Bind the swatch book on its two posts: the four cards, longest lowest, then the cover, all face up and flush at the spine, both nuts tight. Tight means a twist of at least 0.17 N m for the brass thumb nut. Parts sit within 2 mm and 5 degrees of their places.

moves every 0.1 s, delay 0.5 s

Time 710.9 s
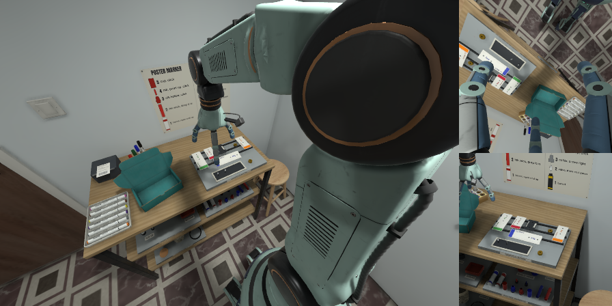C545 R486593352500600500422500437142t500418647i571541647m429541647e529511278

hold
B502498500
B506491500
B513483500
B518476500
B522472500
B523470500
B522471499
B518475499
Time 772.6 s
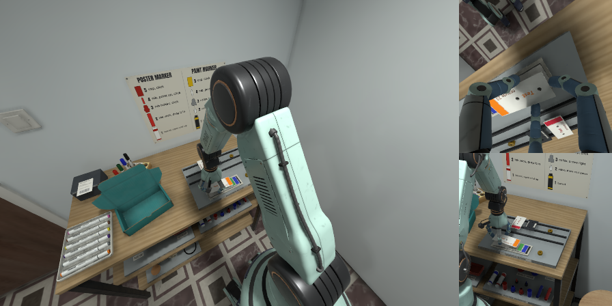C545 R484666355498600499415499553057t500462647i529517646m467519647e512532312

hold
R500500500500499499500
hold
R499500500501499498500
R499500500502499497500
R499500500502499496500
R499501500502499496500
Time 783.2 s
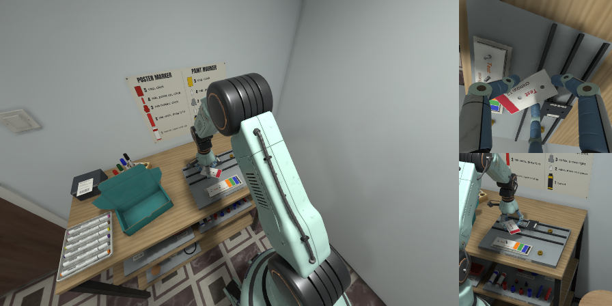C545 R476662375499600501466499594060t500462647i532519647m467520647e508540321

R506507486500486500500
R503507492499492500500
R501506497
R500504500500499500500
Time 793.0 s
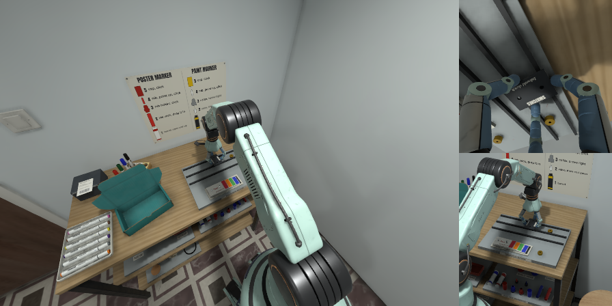C545 R482671408501600500550500587059t500462647i532519646m467519646e510562340

R502497461499467500500m504495499
R502499459499465500500
R502500458499465500500
R502500457500465499500
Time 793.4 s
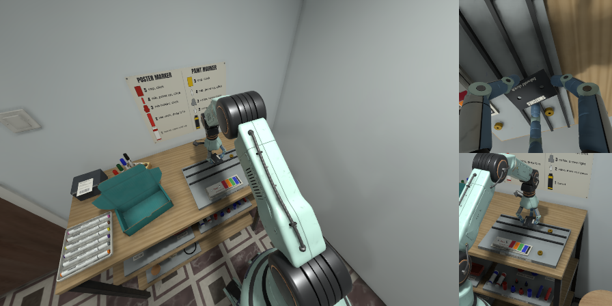C545 R482664402501600500533500594059t500462647i532519646m467519646e511553335

R501499458500465499500
R501500460499465499500
R502502464499469500500
R502504469499474500500
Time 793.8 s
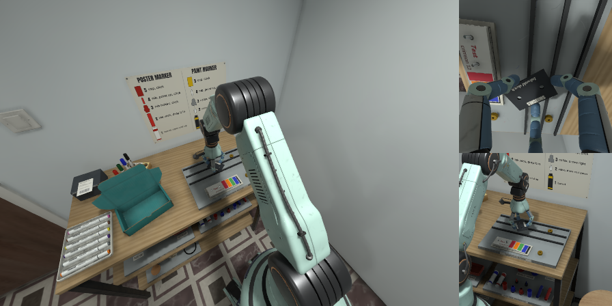C545 R483662385500600500485500599059t500462647i532518646m467519646e512542325

R501506476499480500500
R500507483499486500500
R500507491500492500500
R500506496500496499500
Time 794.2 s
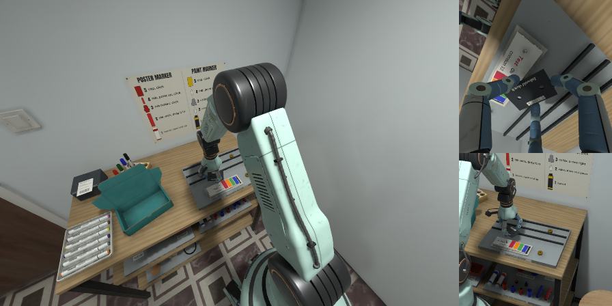C545 R483662367501600501437500577059t500462647i532518646m467519646e512534316

R500504499
R500502500
hold
hold
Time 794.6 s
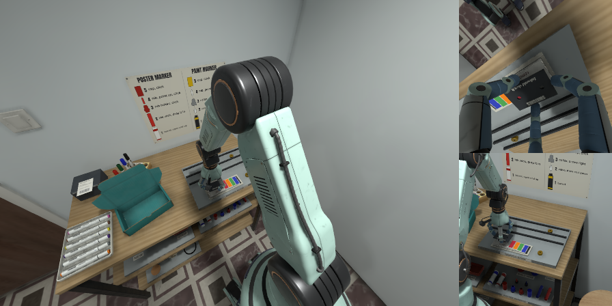C545 R484664356500600500416500554059t500462647i532518646m467519646e512531312

hold
hold
hold
R500501500
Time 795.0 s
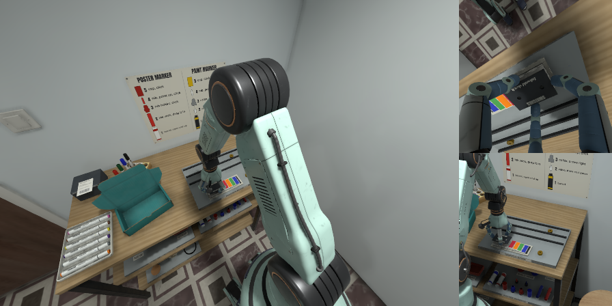C545 R484666355501600500414501551059t500462647i532518646m467519646e511532312

hold
R500502500
R500503500500499501500
R500504500
R500505500500500500500
R500506500
R500507500
R500505500
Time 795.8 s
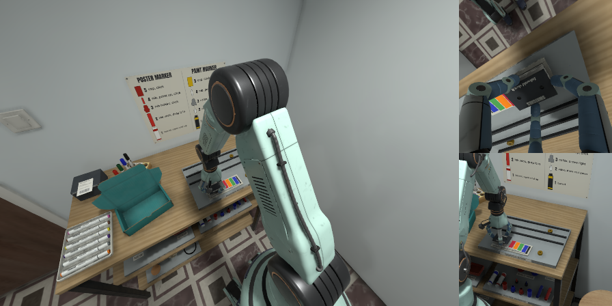C545 R484667355501600500414501551059t500462647i532518646m467519646e511532313

R500503500
hold
hold
hold
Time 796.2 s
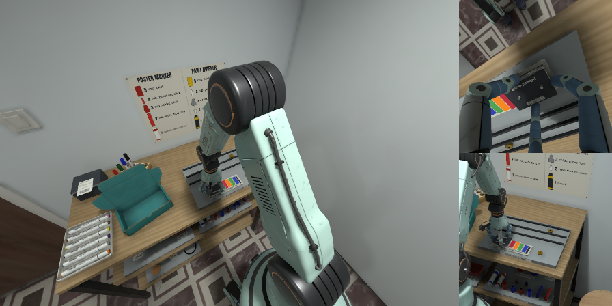C545 R484669355500600500414500551059t500462647i532518646m467519646e510534314

Rt500502500i499499500m502498500
Rt500501500i499500500m501500500
Rt500498500i502501500m498501500
Rt500496500i504502500m496502500
